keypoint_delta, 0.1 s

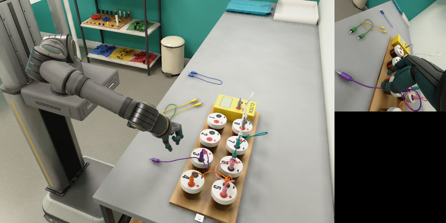R 15 624 592, 11 99 -7, 65 -1 76, 12, tips 12 22 104, 13 58 105, 5 37 62. Base. Camera 730, -1 63 78, 100 1 0

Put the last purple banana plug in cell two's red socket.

R494519488456500535445501532t500500500i500500500m500499500 B500500500
